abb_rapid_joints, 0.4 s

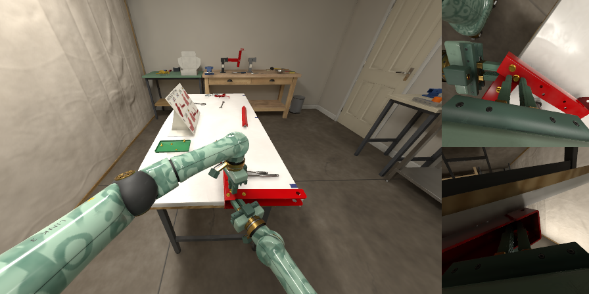R joints 10 9 -27 98 44 -4 -34, 545 -45 37, 87 49 1, -49 87 0, 10. L joints 82 -5 -75 55 104 -114 28, 555 -46 70, 0 0 -100, 92 39 0, 17. Torso joints 280. Base. Head 0 35. Camera 178 0 532, 82 0 -57, 0 -100 0
T_ROB_R: MoveAbsJ [9.6,9.2,-27.0,97.5,44.2,-3.5,-34.5], vmax, fine, tool0;
T_ROB_R: g_MoveTo 9.9;
T_ROB_L: MoveAbsJ [82.3,-5.4,-74.6,55.5,103.6,-114.1,28.4], vmax, fine, tool0;
T_ROB_L: g_MoveTo 16.7;
Set_torso [279.6];
Set_base [0.0,0.0,0.0];
Set_head [0.1,35.1];

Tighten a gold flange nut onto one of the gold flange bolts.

T_ROB_R: MoveAbsJ [9.6,9.1,-26.8,97.5,44.2,-3.8,-34.4], vmax, fine, tool0;
T_ROB_R: g_MoveTo 0.0;
T_ROB_L: MoveAbsJ [84.3,-5.1,-77.9,54.1,106.2,-111.6,78.2], vmax, fine, tool0;
Set_base [-0.1,0.0,0.0];
